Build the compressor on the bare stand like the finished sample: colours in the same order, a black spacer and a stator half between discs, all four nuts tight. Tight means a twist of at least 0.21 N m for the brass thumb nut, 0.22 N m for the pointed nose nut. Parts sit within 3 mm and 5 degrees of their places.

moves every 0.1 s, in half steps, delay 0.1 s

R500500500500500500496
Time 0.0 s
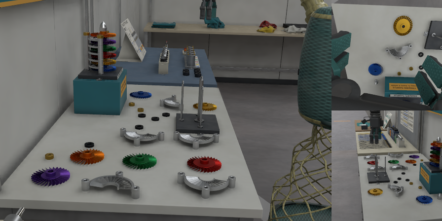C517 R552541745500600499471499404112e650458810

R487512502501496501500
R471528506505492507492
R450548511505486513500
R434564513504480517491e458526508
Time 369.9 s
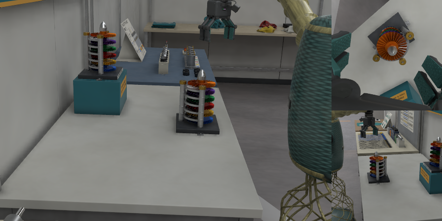C517 R553553654500600500417500444112e634502742

hold
hold
hold
hold
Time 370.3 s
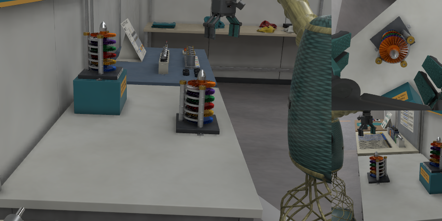C517 R556551653500600500417500444112e635503743

hold
hold
hold
hold
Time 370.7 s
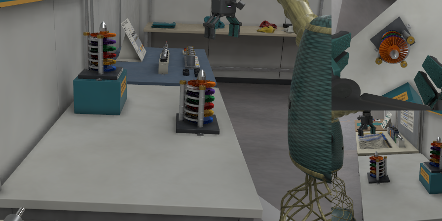C517 R556551653501600500417500444112e635503743

hold
hold
hold
hold
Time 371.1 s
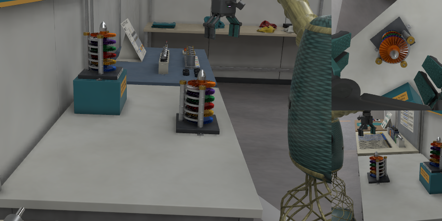C517 R556551653501600500417500444112e635503743

done
